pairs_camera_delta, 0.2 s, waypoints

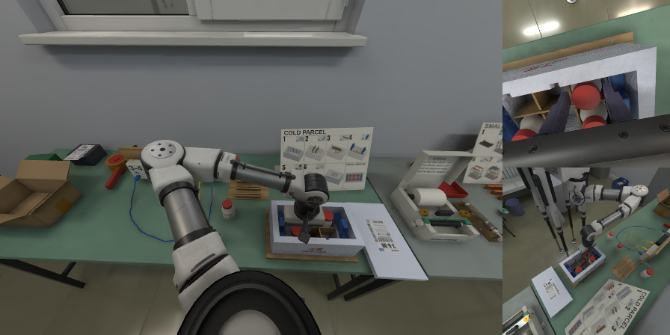R 157 216 575, 0 72 69, -100 -3 3, 49. Base. Camera 661, 0 -72 -70

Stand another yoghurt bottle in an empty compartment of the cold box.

position x=-2 y=-11 z=-9 rotation rx=+0.0 ry=+0.0 rz=+0.0 | base forward=+0 left=+0 turn_left=+0.0
